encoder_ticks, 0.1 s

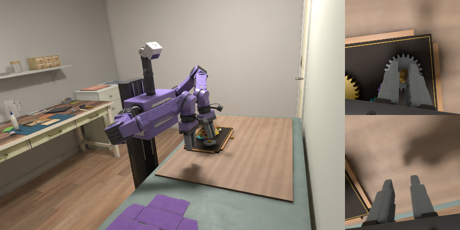R joints 98 57 102 98 -31 -137 -87, 503 -283 900, 0 0 -100, 2 -100 0, 27. L joints 130 -5 60 76 -32 -79 -99, 515 -97 878, 24 -4 -97, -16 -99 0, 15. Torso joints 557. Base. Camera 1012 -1064 1356, -58 76 -31, 81 57 -11
3161,2701,3208,3164,1698,485,1059,27,3527,1992,2735,2914,1689,1146,917,15,557,0,0,2048

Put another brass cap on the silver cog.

3163,2707,3206,3162,1699,482,1054,27,3526,1984,2735,2917,1686,1156,923,0,557,0,0,2048
